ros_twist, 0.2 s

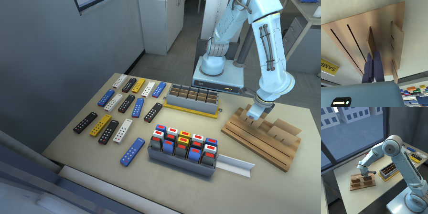R 484 219 81, 0 0 -100, -91 42 0, 2. Base. Camera 999 -17 624, -61 -26 -75, -33 94 -5

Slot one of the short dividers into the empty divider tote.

twist: {linear: {x: 0.000, y: 0.000, z: 0.132}, angular: {x: 0.00, y: 0.00, z: 0.00}}
gripper: {position: 0.000}
cmd_vel: {linear: {x: 0.000, y: 0.000}, angular: {z: 0.00}}
